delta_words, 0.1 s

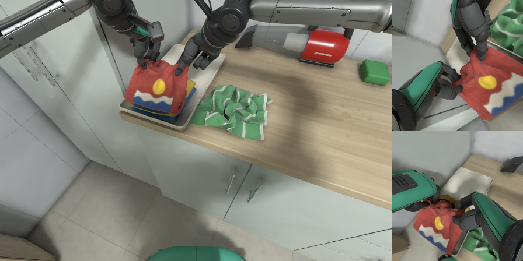R -44 299 426, -60 79 -14, 13 27 95, 4, tips 16 40 123, 23 59 125, 6 58 125, -10 43 56, -22 41 51. L -139 299 456, -27 96 7, -52 -8 -85, 1, tips 17 -40 123, 24 -57 126, 6 -55 124, -10 -43 56, -22 -41 51. Base. Head 0 46. Camera 1292, 0 80 60, 100 0 0

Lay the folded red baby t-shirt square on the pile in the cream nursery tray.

R right 2 down 7 away 4 tipnear 2 close 4t502519492i499491497m499490495r500500500l501499501 L right 2 down 8 away 5 tipnear 1 tipleft 1 close 1t500481492i497512495m499507496r499500500l501501501 B500500500
